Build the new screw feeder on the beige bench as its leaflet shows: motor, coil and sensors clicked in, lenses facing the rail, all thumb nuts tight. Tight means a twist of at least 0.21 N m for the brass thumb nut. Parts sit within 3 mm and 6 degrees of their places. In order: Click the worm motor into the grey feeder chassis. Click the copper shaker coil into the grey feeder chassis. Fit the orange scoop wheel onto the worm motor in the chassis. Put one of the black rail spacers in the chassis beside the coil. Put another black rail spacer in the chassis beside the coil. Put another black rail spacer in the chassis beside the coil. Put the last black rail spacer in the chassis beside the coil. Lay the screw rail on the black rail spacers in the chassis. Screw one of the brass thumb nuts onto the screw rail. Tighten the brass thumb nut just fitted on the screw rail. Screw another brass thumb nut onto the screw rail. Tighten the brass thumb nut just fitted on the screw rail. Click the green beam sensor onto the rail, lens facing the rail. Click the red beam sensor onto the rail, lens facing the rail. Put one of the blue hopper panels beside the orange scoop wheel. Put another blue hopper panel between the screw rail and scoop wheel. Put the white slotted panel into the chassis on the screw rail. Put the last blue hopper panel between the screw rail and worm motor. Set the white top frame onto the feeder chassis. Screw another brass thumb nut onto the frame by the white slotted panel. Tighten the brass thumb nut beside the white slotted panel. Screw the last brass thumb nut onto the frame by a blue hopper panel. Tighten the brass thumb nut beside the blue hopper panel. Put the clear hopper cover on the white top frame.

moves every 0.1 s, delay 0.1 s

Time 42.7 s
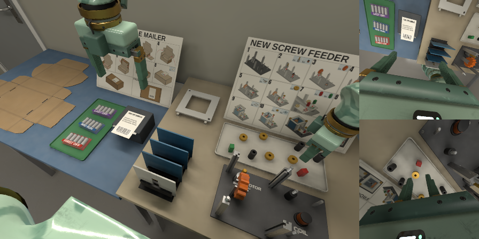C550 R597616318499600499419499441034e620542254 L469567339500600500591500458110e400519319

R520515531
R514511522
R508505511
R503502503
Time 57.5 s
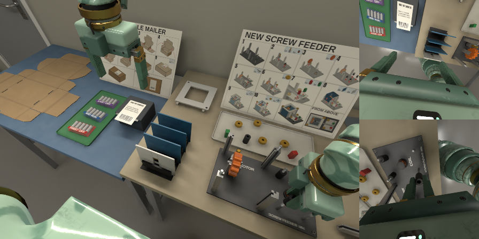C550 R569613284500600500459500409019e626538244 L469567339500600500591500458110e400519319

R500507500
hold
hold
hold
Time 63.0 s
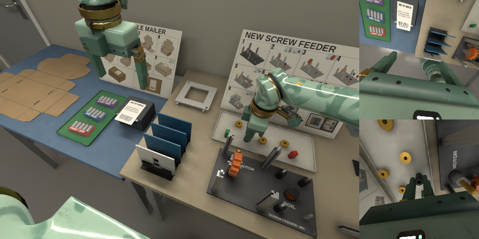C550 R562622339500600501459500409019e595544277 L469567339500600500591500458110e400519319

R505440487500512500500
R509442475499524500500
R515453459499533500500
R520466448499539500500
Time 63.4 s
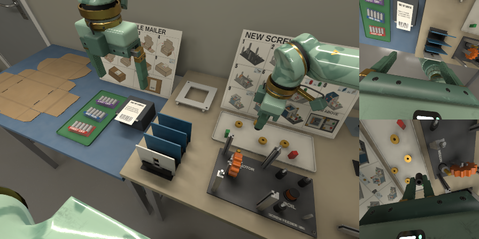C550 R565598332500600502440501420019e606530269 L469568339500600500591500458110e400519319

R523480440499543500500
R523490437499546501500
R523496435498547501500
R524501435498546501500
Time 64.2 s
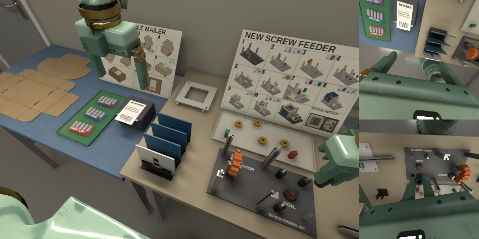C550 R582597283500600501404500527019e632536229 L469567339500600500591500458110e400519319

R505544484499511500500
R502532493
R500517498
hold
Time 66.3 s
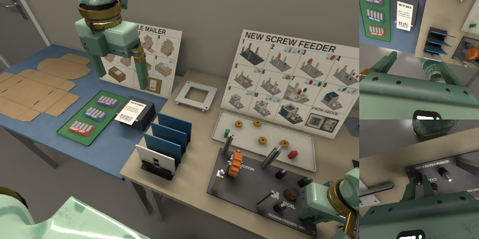C550 R584628277500600500409500541019e632550228 L469567339500600500591500458110e400519319

hold
hold
hold
R500500500
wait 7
R500500500500500500510
hold
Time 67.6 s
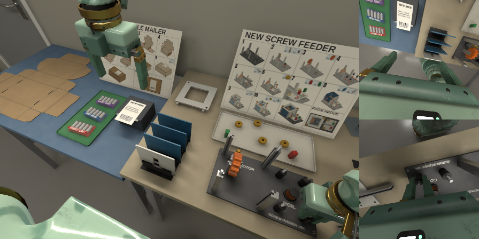C550 R584628277500600500409500541020e632550228 L469567339500600500591500458110e400519319

hold
hold
R500497499
R500488499
R500477499
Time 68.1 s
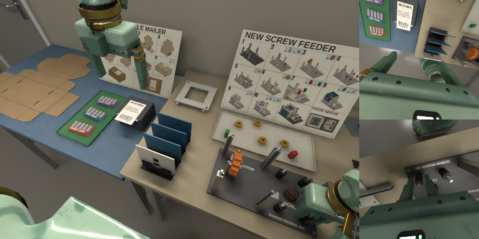C550 R584628277500600500409500541029e632550228 L469567339500600500591500458110e400519319

R500463499
R505455498500496500500
R521462494500482500500
R537477489500468500500
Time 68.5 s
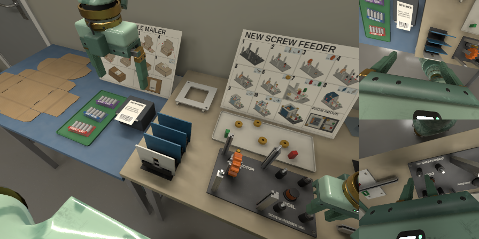C550 R586612277500600501407500536029e634541221 L469567339500600500591500458110e400519319

R544496486500459500500
R544510486500456499500
R542517487500455499500
R541517487500455499500
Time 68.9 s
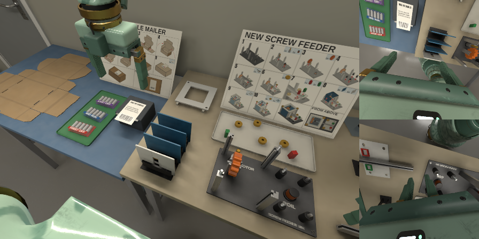C550 R603611271500600501402500479029e634540206 L469567339500600500591500458110e400519319

R541516487500455500500
R542517487500455500500
R543518486500458499500
R542517487500462499500
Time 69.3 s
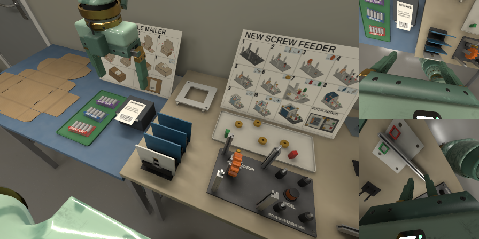C550 R619618266499600501429500430029e634541198 L469567339500600500591500458110e400519319

R535514489500472499500
R525510492500483499500
R513505495500492499500
hold
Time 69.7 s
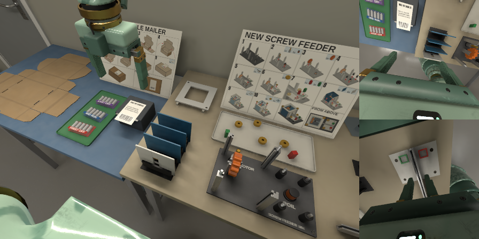C550 R634624261500600501465500406029e633542193 L469567339500600500591500458110e400519319

R500499500500500500500
hold
hold
hold
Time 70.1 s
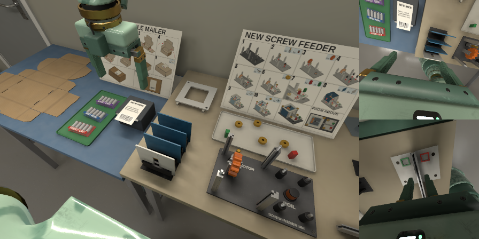C550 R634624261500600501465500406029e633542193 L469567339500600500591500458110e400519319

hold
R499500500
R499500501
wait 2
R500501499
R500510499
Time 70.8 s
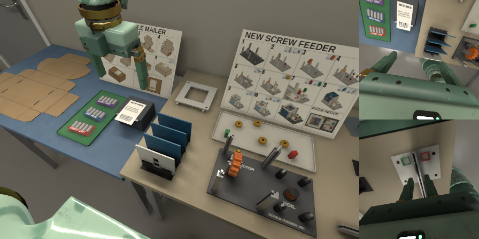C550 R634624261500600501465500406029e633542194 L469567339500600500591500458110e400519319

R500518499e502499509
R500520500e502499511
R501515500e501501508
R500509499e500503503
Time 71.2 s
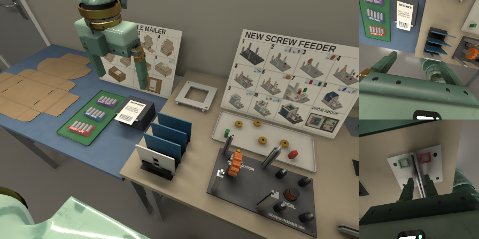C550 R634630261500600500465500406029e633542196 L469567339500600500591500458110e400519319

Re500501501
hold
R500499501500500500471
hold
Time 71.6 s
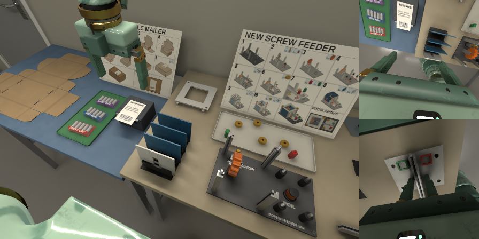C550 R634632261500600500465500406029e633543197 L469567339500600500591500458110e400519319

hold
hold
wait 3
R500499499
hold
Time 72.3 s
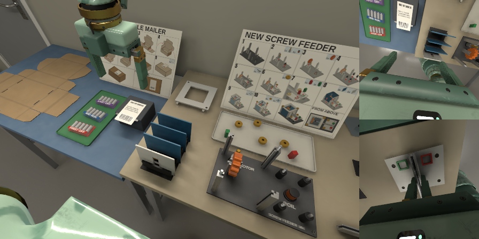C550 R634632261500600500465500406012e633542197 L469567339500600500591500458110e400519319

R500499499
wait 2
R498490501
R494479503
R481471510
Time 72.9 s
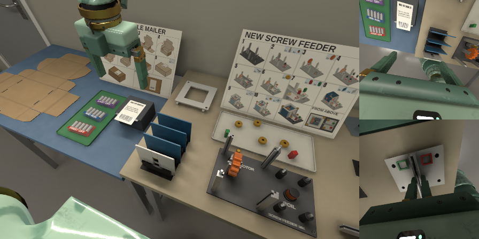C550 R633629261500600500465500406012e633542196 L469567339500600500591500458110e400519319

R468470518500501500500
R457474525
R450480528500502500500
R447485529500502500500
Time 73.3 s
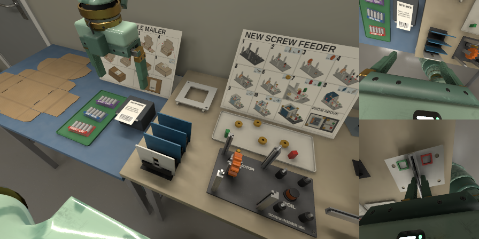C550 R617618271500600500464500407012e634540205 L469567339500600500591500458110e400519319

R446488529500502500500
R446490530500502501500
R446491529500502501500
R449492528501502500500
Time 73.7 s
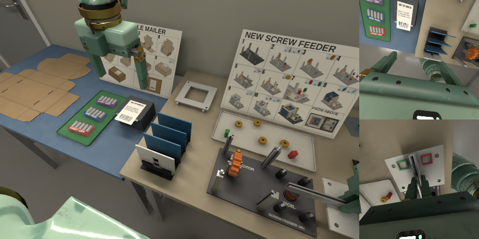C550 R595614284500600500461500408012e633538226 L469567339500600500591500458110e400519319

R453495526e484497549
R464500520501501501500
R475504513
R488504506
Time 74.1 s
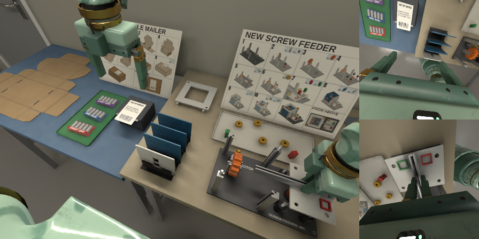C550 R581614292500600500459500409012e628538240 L469567339500600500591500458110e400519319

hold
hold
hold
R499501499
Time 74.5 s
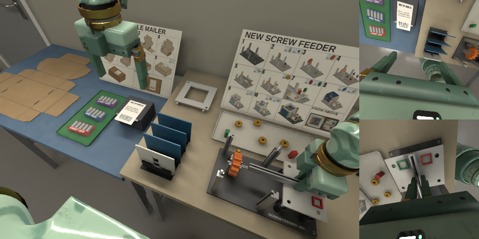C550 R579615293500600501459501409012e627539243 L469567339500600500591500458110e400519319

R499502499
R499506499
R500509500
hold
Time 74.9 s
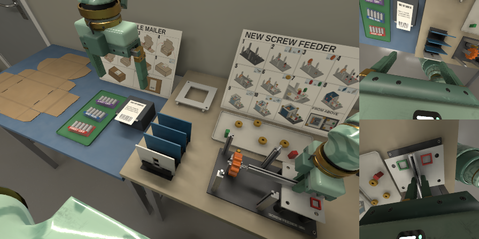C550 R579617293500600500459500409012e627540243 L469567339500600500591500458110e400519319

hold
R500499499
hold
R500500499
R500503499
R500507500
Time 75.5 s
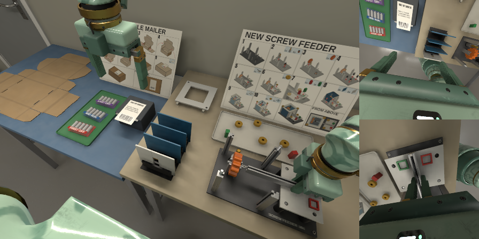C550 R579618293500600501459501409012e627541243 L469567339500600500591500458110e400519319

R500509500
R500507500
R500504499
hold
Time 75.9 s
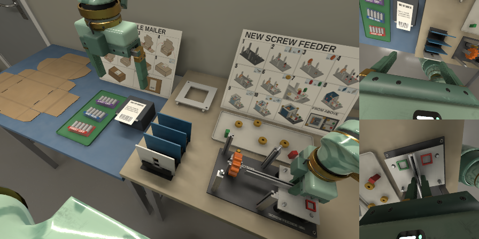C550 R579622293500600500459500409012e626543244 L469567339500600500591500458110e400519319

hold
R500499500
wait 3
R500500499500500500511
hold
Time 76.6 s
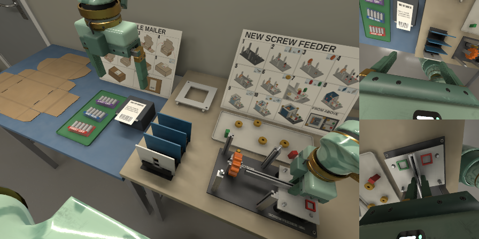C550 R579622293500600500459500409014e626543244 L469567339500600500591500458110e400519319

hold
R500499500
R500495500
R500486500
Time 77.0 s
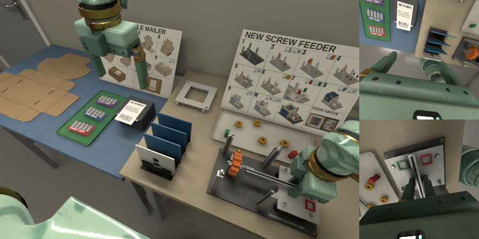C550 R579621293500600500459500409023e626543244 L469567339500600500591500458110e400519319

R499474501
R499460504
R499452512500500499508
R499451525
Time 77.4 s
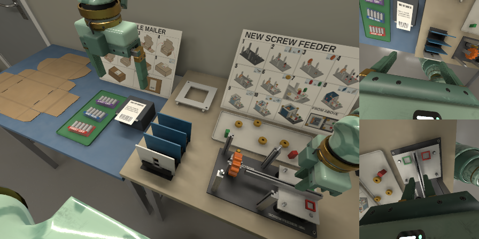C550 R579606295500600501459501409028e626535244 L469567339500600500591500458110e400519319

R498459540499500500509
R497474552499500500500
R497491559500500500506
R497507561
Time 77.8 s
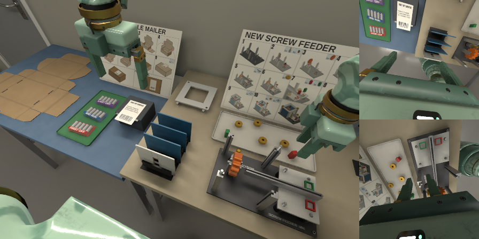C550 R578595315500600500459500409043e618529256 L469567339500600500591500458110e400519319

R497522556
R497538547
R498549535
R500554521
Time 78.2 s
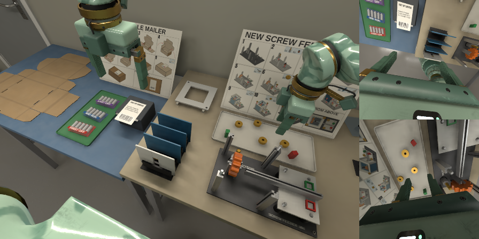C550 R577608335499600499459499409043e605538270 L469567339500600500591500458110e400519319

R500551510
R500541503
R500528500
R501514499
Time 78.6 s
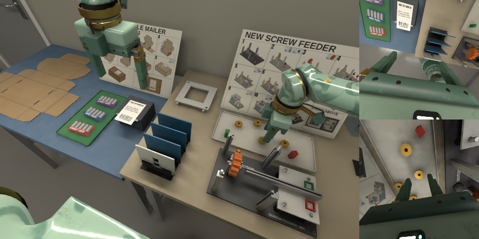C550 R577624338500600500459499409043e601547273 L469567339500600500591500458110e400519319

hold
hold
hold
R500506499
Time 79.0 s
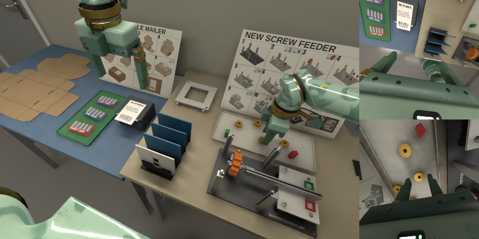C550 R577626338500600500459500409043e600549273 L469567339500600500591500458110e400519319

R499513499
R499515499
R499512500
R500506500
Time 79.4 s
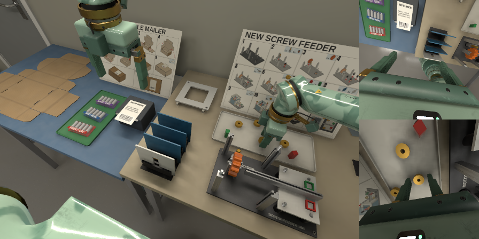C550 R577632338500600500459500409043e599552273 L469567339500600500591500458110e400519319

hold
hold
R499499499500499500460
R499499499500500500460
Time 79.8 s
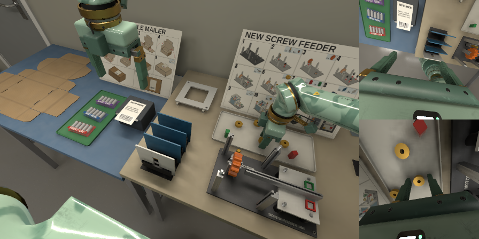C550 R577632338500600500459500409027e599553273 L469567339500600500591500458110e400519319

R500500499500500500473
hold
hold
hold
R500490500
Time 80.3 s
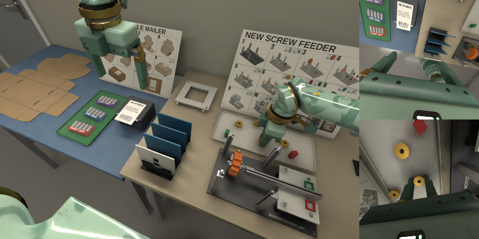C550 R577632338500600500459500409027e599553273 L469567339500600500591500458110e400519319

R500478500
R500464499
R501455495500499500500
R501448488500496500500
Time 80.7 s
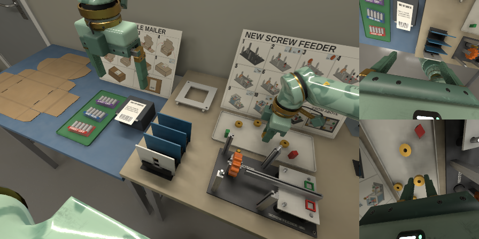C550 R577622338500600501460501409027e601548273 L469567339500600500591500458110e400519319

R502447479499493500500
R503454467499490500500
R505465456499489500500
R506484447499489500500
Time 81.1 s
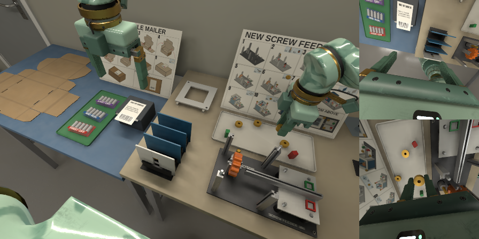C550 R578601325501600501472502404027e613532262 L469567339500600500591500458110e400519319

R506503446499490500500
R504524458498492501500
R502536473498495501500
R500536486499497500500
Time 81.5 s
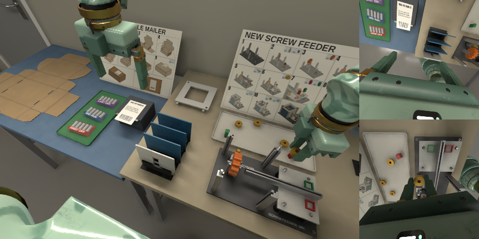C550 R579606309500600500483500402027e621532253 L469567339500600500591500458110e400519319

R500527494
R500514498
hold
hold
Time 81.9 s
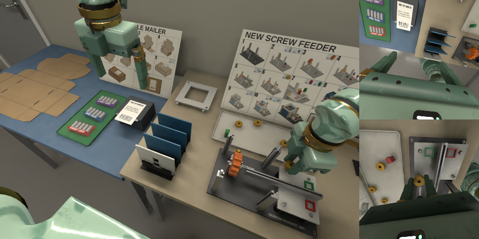C550 R580615306501600500484500401027e622538252 L469567339500600500591500458110e400519319

hold
R499501500
R499503500
R499507500
R500510500
R500507500
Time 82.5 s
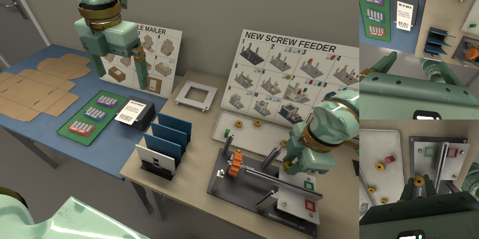C550 R579618307501600500484500401027e621540253 L469567339500600500591500458110e400519319

R500502500
hold
hold
R500503499
R500506500500504501500
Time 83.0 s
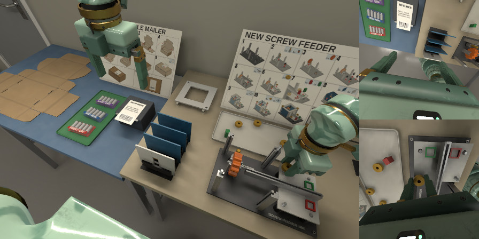C550 R579619307501600500484500401027e621540253 L469567339500600500591500458110e400519319

R500506500500522500500
R500502500501542500500
R500501500501553500500
R500501500501555500500
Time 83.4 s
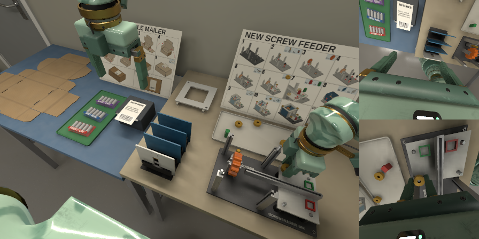C550 R580621307500600500447500415027e622544252 L469567339500600500591500458110e400519319

R500501500501555500500
R499501501501555500500
R499501501500555500500
R500501501500555500500
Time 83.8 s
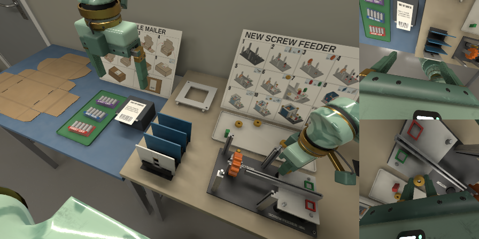C550 R580621306500600500405500468027e622548251 L469567339500600500591500458110e400519319

R500501501500555500500
R500501501501555500500
R500501501501555499500
R500501501500555500500
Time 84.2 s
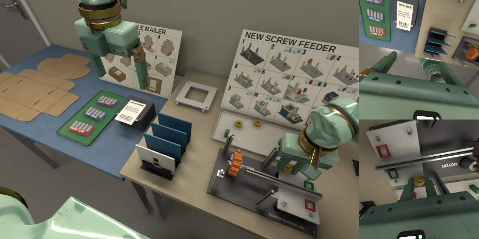C550 R580621306500600500415500553027e622554249 L469567339500600500591500458110e400519319

R500501501500555500500
R500500501500555500500
R500500501500555500500
R499500501500555500500
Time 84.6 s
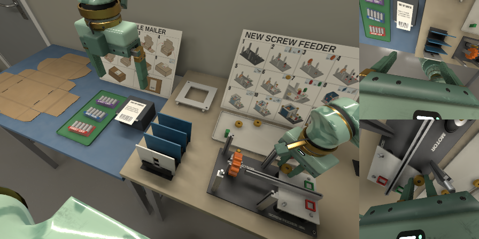C550 R580621306500600500478500597027e621559248 L469567339500600500591500458110e400519319

R499500501500555500500
R499500501500555500500
R499500501500555500500
R499500501501552500500
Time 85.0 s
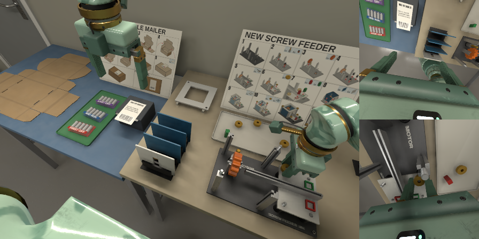C550 R580621306500600500553500585027e620565247 L469567339500600500591500458110e400519319

R499500501501533500500
R499500501500514500500
hold
R499500501501500500500
